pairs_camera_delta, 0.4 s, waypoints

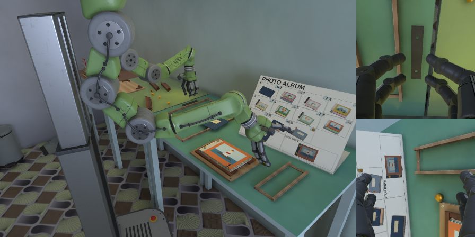R 357 101 861, 72 59 37, -60 80 -11, 126, tips 18 -74 147, 18 73 147, -18 74 146, -18 -74 147. L 76 -160 1498, 5 89 45, -59 -34 74, 29, tips 18 22 147, 18 -23 147, -18 -23 147, -18 23 147. Base. Camera 611, -5 -89 -46

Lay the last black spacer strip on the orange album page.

R: position x=+0 y=+0 z=+0 rotation rx=-0.1 ry=+0.0 rz=+0.0 thumb thumb_x=+0 thumb_y=+0 thumb_z=+0 index index_x=+0 index_y=+0 index_z=+0 middle middle_x=+0 middle_y=+0 middle_z=+0 ring ring_x=+0 ring_y=+1 ring_z=+0 | L: position x=+1 y=+22 z=+13 rotation rx=+0.4 ry=+0.0 rz=+0.0 grip=-11 thumb thumb_x=+0 thumb_y=-6 thumb_z=+0 index index_x=+0 index_y=+6 index_z=+0 middle middle_x=+0 middle_y=+6 middle_z=+0 ring ring_x=+0 ring_y=-6 ring_z=+0 | base forward=+0 left=+0 turn_left=+0.0
